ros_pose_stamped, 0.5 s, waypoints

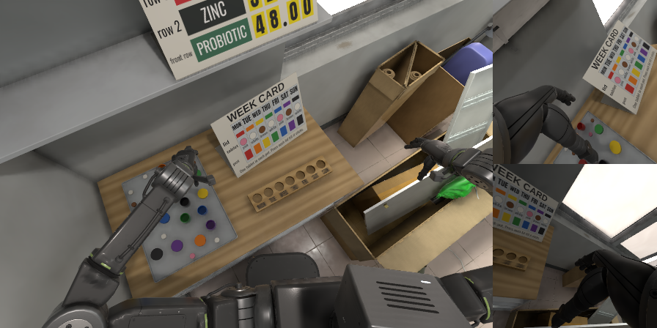R 419 -314 372, 0 0 -100, 100 0 0, 81, tips 13 -10 103, 18 89 104, 3 90 105, -11 90 102, -24 88 86. L 451 331 351, 4 -2 -100, -100 -9 -4, 81, tips 13 11 103, 20 -89 104, 5 -90 105, -8 -34 55, -18 -33 50. Base. Camera 174 173 1009, 39 0 -92, -6 -100 -3
right_pose: {position: {x: 0.4193, y: -0.3143, z: 0.3719}, orientation: {x: -0.707, y: -0.707, z: 0.000, w: 0.001}}
right_gripper: {position: 0.0806}
right_thumb: {thumb_x: 0.0126, thumb_y: -0.0104, thumb_z: 0.1033}
right_index: {index_x: 0.0177, index_y: 0.0890, index_z: 0.1043}
right_middle: {middle_x: 0.0033, middle_y: 0.0896, middle_z: 0.1053}
right_ring: {ring_x: -0.0105, ring_y: 0.0899, ring_z: 0.1022}
right_little: {little_x: -0.0237, little_y: 0.0879, little_z: 0.0858}
left_pose: {position: {x: 0.4510, y: 0.3305, z: 0.3512}, orientation: {x: -0.738, y: 0.674, z: -0.020, w: 0.008}}
left_gripper: {position: 0.0806}
left_thumb: {thumb_x: 0.0127, thumb_y: 0.0106, thumb_z: 0.1032}
left_index: {index_x: 0.0197, index_y: -0.0890, index_z: 0.1043}
left_middle: {middle_x: 0.0055, middle_y: -0.0895, middle_z: 0.1052}
left_ring: {ring_x: -0.0083, ring_y: -0.0339, ring_z: 0.0553}
left_little: {little_x: -0.0178, little_y: -0.0330, little_z: 0.0500}
base: {forward: 0.0000, left: 0.0000, turn_left: 0.000}

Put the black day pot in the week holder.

right_pose: {position: {x: 0.4194, y: -0.3141, z: 0.3719}, orientation: {x: -0.707, y: -0.707, z: 0.001, w: 0.000}}
right_thumb: {thumb_x: 0.0125, thumb_y: -0.0103, thumb_z: 0.1033}
right_index: {index_x: 0.0178, index_y: 0.0890, index_z: 0.1043}
left_pose: {position: {x: 0.4407, y: 0.4412, z: 0.2786}, orientation: {x: -0.779, y: 0.625, z: -0.041, w: 0.012}}
left_thumb: {thumb_x: 0.0126, thumb_y: 0.0104, thumb_z: 0.1033}
left_index: {index_x: 0.0192, index_y: -0.0891, index_z: 0.1042}
left_ring: {ring_x: -0.0084, ring_y: -0.0340, ring_z: 0.0552}
left_little: {little_x: -0.0176, little_y: -0.0330, little_z: 0.0499}
base: {forward: 0.0002, left: 0.0001, turn_left: 0.000}
